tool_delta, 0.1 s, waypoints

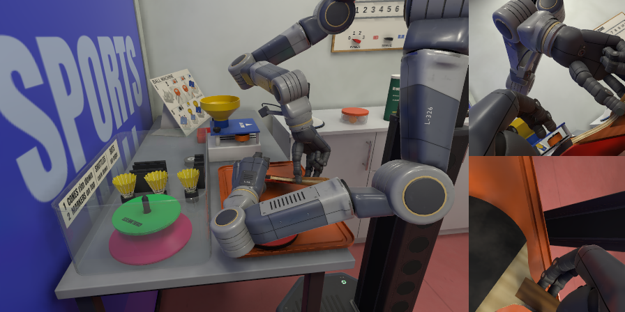R 168 347 620, -15 86 -49, 74 43 52, 23, tips 16 27 124, 24 65 125, 6 65 125, -10 43 56, -22 42 51. L 58 332 617, 19 52 83, -14 85 -50, 34, tips 14 -22 124, 24 -71 125, 6 -71 126, -10 -40 66, -21 -39 59. Base. Camera 435, -1 40 91, 100 3 0

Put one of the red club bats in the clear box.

R500500499500500500485t501527490i498486495m500488495r500500500l500500500 L501500513500502500501t500500500i500500500m500500500l499500499 B500500500
